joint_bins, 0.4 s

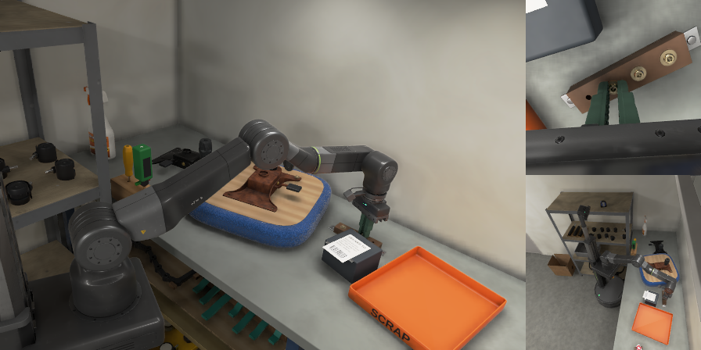R joints 0 73 23 0 83 2, 812 -62 972, 0 0 -100, 3 100 0, 9. Torso joints 533. Base. Camera -21 -822 1711, 45 76 -47, 88 -46 9

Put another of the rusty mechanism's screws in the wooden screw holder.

128 129 128 128 127 128 57 128 128 128 128
